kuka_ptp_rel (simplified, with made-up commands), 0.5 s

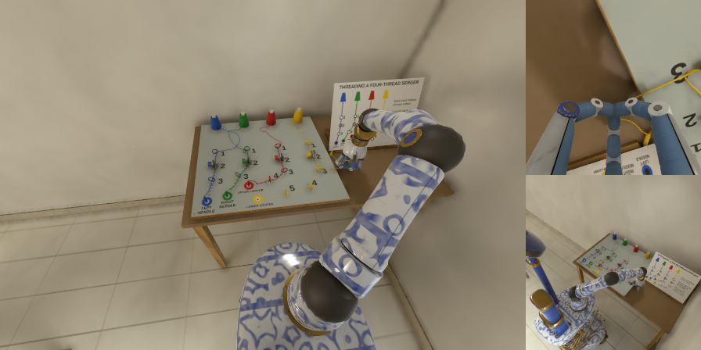R joints 53 48 33 81 -28 59 -47, 525 -288 787, 1 0 -100, 84 54 1, 0, tips 0 -6 134, 6 4 134, -5 4 135. Torso joints 408. Base. Head -6 51. Camera 15 142 1426, 62 -7 -78, -11 -99 0

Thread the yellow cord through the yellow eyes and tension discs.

PTP_REL {A1 0.99, A2 -0.02, A3 -0.15, A4 0.52, A5 -0.02, A6 -0.52, A7 -0.88}
